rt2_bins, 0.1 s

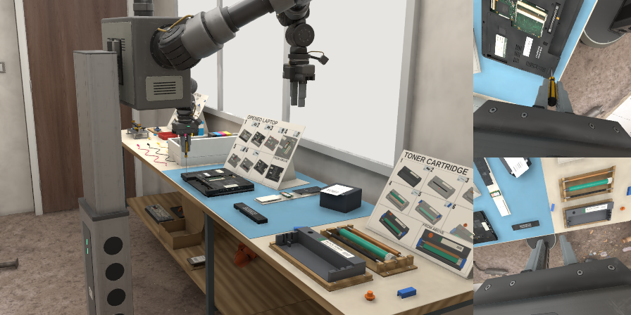R 449 -291 1241, 0 0 -100, -1 -100 0, 30. L 365 426 954, 0 0 -100, -100 -9 0, 14. Base. Camera -498 -1609 1457, 47 85 -24, 88 -48 0

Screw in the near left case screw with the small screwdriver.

0 128 128 128 128 128 128 186 129 128 128 127 129 126 255 128 128 128
